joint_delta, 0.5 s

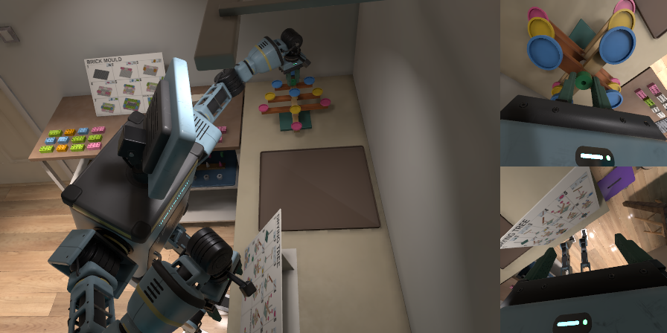R joints 143 43 -88 105 -63 105 -114, 431 -199 403, 0 0 -100, 0 -100 0, 110. L joints -17 83 66 50 -111 105 -88, 231 831 232, -2 1 -100, -63 -77 0, 29. Torso joints 433. Base. Camera 727 -471 1274, -35 56 -75, 91 39 -12

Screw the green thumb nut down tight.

R500501500500500500500500 L498499502505497504284494 B500500500
